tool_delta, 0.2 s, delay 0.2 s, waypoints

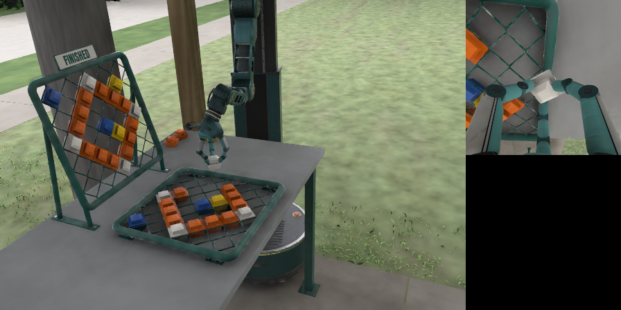R -123 702 1451, 0 100 1, 78 0 62, 36, tips 0 -26 152, 21 12 151, -24 14 152. Base. Camera 803, -3 43 90, 100 7 0

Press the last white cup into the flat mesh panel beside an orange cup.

R427487502500500480485t500520491i480488489m525484486
